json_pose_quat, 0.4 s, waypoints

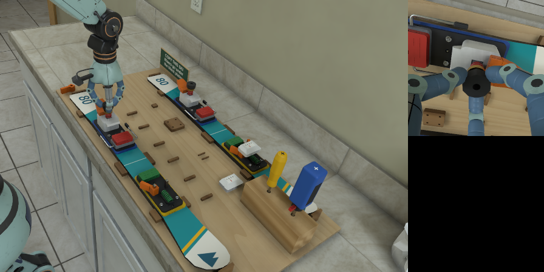R 353 81 114, 2 0 -100, 31 95 1, 24, tips 0 -19 146, 18 10 146, -18 11 146. Base. Camera -25 -763 750, 53 58 -62, 80 -59 13
{"arm": {"position": [0.353, 0.081, 0.114], "rotation": [0.010, 0.155, 0.988, 0.004], "gripper": 0.024, "thumb": [0.000, -0.019, 0.146], "index": [0.018, 0.010, 0.146], "middle": [-0.018, 0.011, 0.146]}, "base": [0.000, 0.000, 0.000]}

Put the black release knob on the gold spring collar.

{"arm": {"position": [0.354, 0.082, 0.113], "rotation": [0.007, 0.588, 0.809, -0.002], "gripper": 0.009, "thumb": [0.000, -0.004, 0.139], "index": [-0.001, 0.000, 0.135], "middle": [0.002, -0.001, 0.135]}}
